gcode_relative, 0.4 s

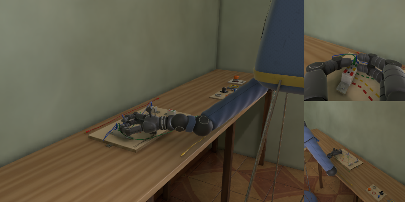R 759 3 68, 93 33 -14, 34 -93 10, 12, tips 0 -18 159, 15 16 160, -15 17 160. Base. Camera -66 1033 604, 52 -80 -31, -84 -54 0

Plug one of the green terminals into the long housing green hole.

G91 G1 X11.3 Y11.5 Z29.7 A2.8 B1.1 C-0.4 S13.3
M100 (index) 0.0 -3.1 -0.3
M100 (middle) 0.0 -1.0 -0.1
